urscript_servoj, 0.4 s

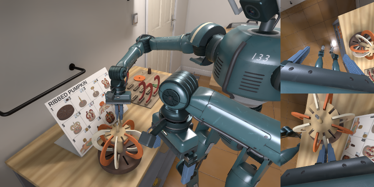R joints 68 65 -79 105 -97 71 159, 453 -286 168, 11 19 -98, 86 -50 0, 6. L joints 91 29 -78 93 -89 102 -116, 477 109 327, 0 0 -100, 0 -100 0, 110. Torso joints 469. Base. Camera 686 334 719, -41 -73 -54, -87 49 -1
servoj([1.1803, 1.1330, -1.3853, 1.8313, -1.6929, 1.2410, 2.7765]) # right
rq_move(242) # right
servoj([1.5843, 0.5134, -1.3679, 1.6247, -1.5471, 1.7793, -2.0264]) # left
rq_move(0) # left
set_torso([0.469])
set_base([0.000, 0.000, 0.0000])

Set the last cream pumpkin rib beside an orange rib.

servoj([1.1701, 1.1253, -1.3898, 1.8237, -1.7009, 1.2290, 2.7761]) # right
rq_move(255) # right
servoj([1.5842, 0.5121, -1.3683, 1.6225, -1.5474, 1.7792, -2.0274]) # left
